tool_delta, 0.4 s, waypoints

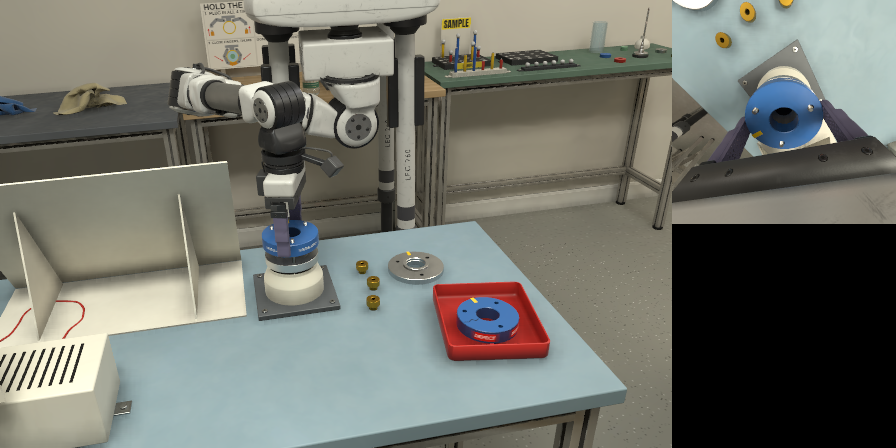R -97 468 900, 0 100 1, -12 1 -99, 95. Base. Camera 588, -2 45 89, 100 4 0

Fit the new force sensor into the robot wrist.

R500500518500500499487
